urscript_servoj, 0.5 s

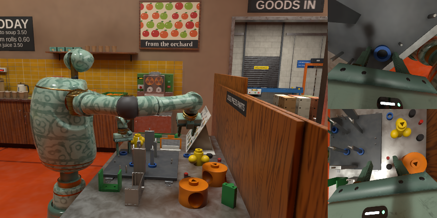R joints 103 66 -97 76 -85 93 -94, 526 -394 1104, 16 51 -85, 95 -30 0, 58. L joints 79 15 -102 114 -140 93 -15, 316 -4 904, 0 -7 -100, -100 -1 0, 61. Torso joints 374. Base. Camera -40 -1369 1418, 41 90 -17, 91 -41 2
servoj([1.8041, 1.1578, -1.6888, 1.3186, -1.4907, 1.6178, -1.6439]) # right
rq_move(122) # right
servoj([1.3854, 0.2593, -1.7885, 1.9899, -2.4420, 1.6226, -0.2556]) # left
rq_move(114) # left
set_torso([0.374])
set_base([0.000, 0.000, 0.0000])

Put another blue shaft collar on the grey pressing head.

servoj([1.1275, 0.6068, -1.6235, 2.1487, -2.4466, 1.1352, -0.3009]) # left
set_base([0.000, 0.000, 0.0003])
